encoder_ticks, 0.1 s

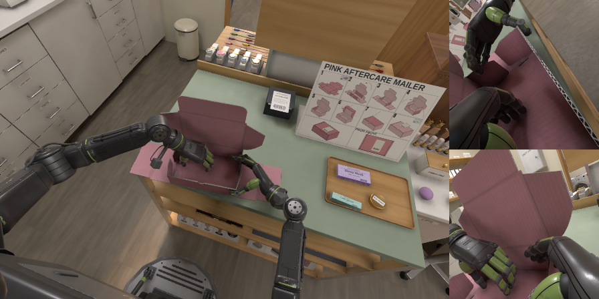R joints 13 24 -6 88 99 -60 -9, 482 -123 923, -13 91 -39, 94 24 24, 96, tips 15 -15 120, 21 103 124, 6 105 124, -5 106 121, -27 104 102. L joints 53 25 -61 86 71 -64 -34, 495 22 868, 7 3 -100, -17 99 2, 72, tips 15 -3 124, 20 -91 125, 4 -90 125, -13 -91 122, -28 -93 108. Torso joints 455. Base. Camera 146 -167 1580, 54 13 -83, 32 -95 5
2195,2325,1975,3051,3172,1371,1940,96,15,-15,120,21,103,124,6,105,124,-5,106,121,-27,104,102,2648,2328,1349,3022,2855,1320,1661,72,15,-3,124,20,-91,125,4,-90,125,-13,-91,122,-28,-93,108,455,0,0,2048

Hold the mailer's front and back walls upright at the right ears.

2203,2325,1966,3030,3168,1363,1956,91,15,-7,123,21,97,127,4,99,125,-12,98,122,-27,98,105,2649,2321,1340,3011,2847,1314,1663,76,15,-3,124,21,-96,125,4,-91,126,-12,-91,122,-28,-93,108,455,0,0,2048
